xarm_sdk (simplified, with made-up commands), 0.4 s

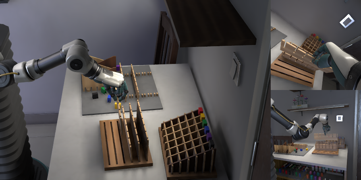R 626 -384 228, 14 4 -99, 99 4 14, 0, tips 15 40 124, 24 54 126, 5 55 125, -10 43 56, -22 42 51. Base. Camera 638 -1688 1067, 4 85 -53, 100 -5 -1
arm.set_servo_cartesian([626.3, -384.1, 227.8, 171.7, -1.7, 92.5])
arm.set_gripper_position(0)
arm.move_thumb(15.0, 40.2, 124.3)
arm.move_index(24.2, 54.3, 126.0)
arm.move_middle(5.3, 55.1, 125.1)
arm.move_ring(-9.8, 42.8, 56.1)
arm.move_little(-21.8, 42.1, 50.7)
base.move(0.0, 0.0, 0.0)

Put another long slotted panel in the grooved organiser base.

arm.set_servo_cartesian([626.3, -382.1, 159.5, 169.1, -2.7, 92.9])
arm.move_thumb(16.0, 57.2, 118.3)
arm.move_index(22.2, 45.3, 122.0)
arm.move_middle(5.1, 45.5, 120.3)
arm.move_ring(-9.9, 43.1, 56.1)
arm.move_little(-21.5, 42.1, 50.6)
base.move(0.1, 0.1, 0.0)
